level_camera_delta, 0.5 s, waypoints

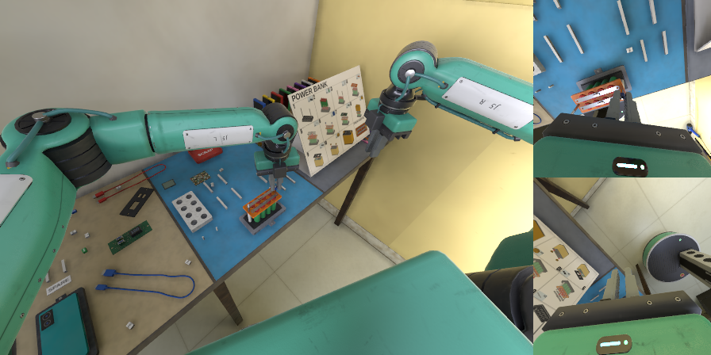R 283 346 425, 0 100 0, 20 0 -98, 11. L 26 455 394, 1 100 -1, 98 -1 19, 9. Base. Camera 559, 0 73 68, 100 0 0

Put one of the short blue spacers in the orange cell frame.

R500500500500500500500 L500502500500500500491 B500500500
